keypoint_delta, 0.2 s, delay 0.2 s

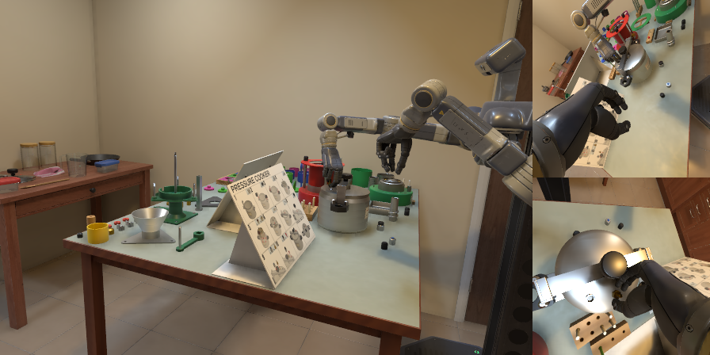R 274 316 1430, -10 94 32, 29 34 -89, 22, tips 15 28 124, 23 66 125, 6 65 125, -10 40 66, -21 39 60. L 380 181 1038, -1 100 0, 32 0 -95, 21, tips 15 -29 124, 24 -65 125, 6 -65 126, -10 -40 66, -22 -39 60. Base. Camera 493, 1 21 98, 100 -4 0

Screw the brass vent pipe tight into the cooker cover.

R500500499504502494497496511t500505500i500493500m500494500r500500500l500500500 L500500500501500496499500504t500500500i500500500m500500500r500500500l500500500 B500500500
